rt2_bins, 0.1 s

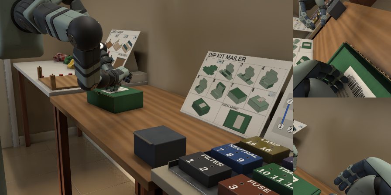R 399 -216 953, 52 55 -65, 76 4 65, 16, tips 13 25 104, 17 54 105, 4 54 105, -10 54 102. L 440 -39 887, 0 0 -100, -6 100 0, 35, tips 12 -15 105, 18 -63 105, 3 -63 105, -10 -64 102. Base. Camera -253 -1259 1198, 58 78 -25, 80 -60 0

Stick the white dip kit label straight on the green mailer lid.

0 128 128 128 128 128 128 190 128 125 128 128 130 128 128 131 128 128 131 128 128 128 133 128 128 128 130 128 130 128 128 126 128 128 126 128 128 126 128 128 128 128
